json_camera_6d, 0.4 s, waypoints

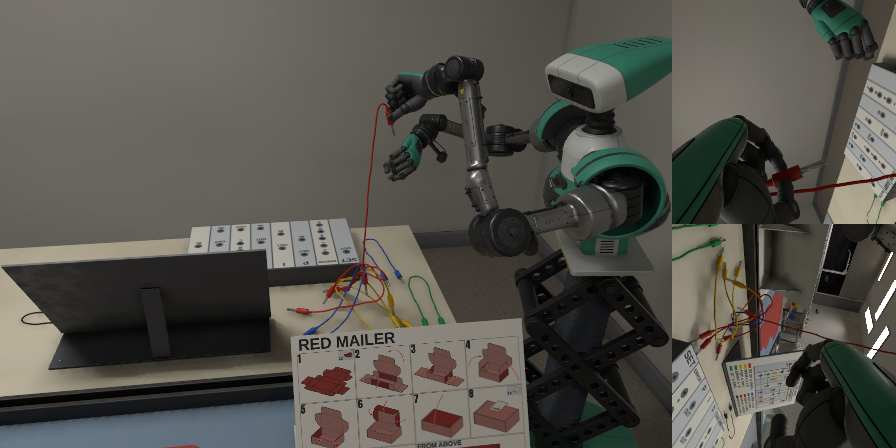R 135 -132 1607, -85 52 12, 15 44 -89, 18, tips 17 24 107, 17 70 108, 6 44 75, -10 40 66, -21 39 60. L 110 -238 1307, -78 54 31, -1 48 -88, 1, tips 17 -34 106, 19 -56 108, 6 -45 62, -11 -43 56, -22 -42 51. Base. Camera 924, 0 -88 -48
{"right": {"position": [0.135, -0.132, 1.607], "rotation": [0.508, 0.734, 0.450, 0.148, 0.441, -0.885], "gripper": 0.018, "thumb": [0.017, 0.024, 0.107], "index": [0.017, 0.070, 0.108], "middle": [0.006, 0.044, 0.075], "ring": [-0.010, 0.040, 0.066], "little": [-0.021, 0.039, 0.060]}, "left": {"position": [0.110, -0.238, 1.307], "rotation": [0.623, 0.689, 0.371, -0.009, 0.480, -0.877], "gripper": 0.001, "thumb": [0.017, -0.034, 0.106], "index": [0.019, -0.056, 0.108], "middle": [0.006, -0.045, 0.062], "ring": [-0.011, -0.043, 0.056], "little": [-0.022, -0.042, 0.051]}, "base": [0.000, 0.000, 0.000]}

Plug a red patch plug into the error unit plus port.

{"right": {"position": [0.131, -0.095, 1.557], "rotation": [0.441, 0.696, 0.566, 0.406, 0.408, -0.818], "gripper": 0.018, "thumb": [0.017, 0.024, 0.107], "index": [0.016, 0.070, 0.108], "middle": [0.006, 0.044, 0.075], "ring": [-0.010, 0.040, 0.065], "little": [-0.021, 0.039, 0.060]}, "left": {"position": [0.089, -0.288, 1.305], "rotation": [0.522, 0.765, 0.376, -0.081, 0.484, -0.871], "gripper": 0.000, "thumb": [0.019, -0.052, 0.096], "index": [0.022, -0.040, 0.098], "middle": [0.006, -0.044, 0.063], "ring": [-0.011, -0.043, 0.056], "little": [-0.022, -0.042, 0.051]}, "base": [0.000, 0.000, 0.000]}
